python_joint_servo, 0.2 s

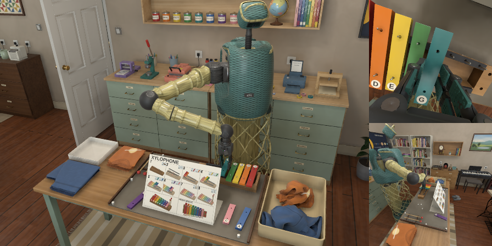R joints 86 51 65 131 69 71 -78, 489 -164 121, 1 1 -100, -32 -95 -1, 32. Torso joints 784. Base. Camera 2045 -275 1266, -87 -7 -48, -6 100 -5
arm.servo_j([1.497, 0.897, 1.140, 2.281, 1.207, 1.234, -1.358])
arm.gripper.move(0.032)
torso.move(0.784)
base.move(0.000, 0.000, 0.000)

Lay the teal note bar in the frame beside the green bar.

arm.servo_j([1.494, 0.893, 1.138, 2.279, 1.203, 1.232, -1.355])
arm.gripper.move(0.000)
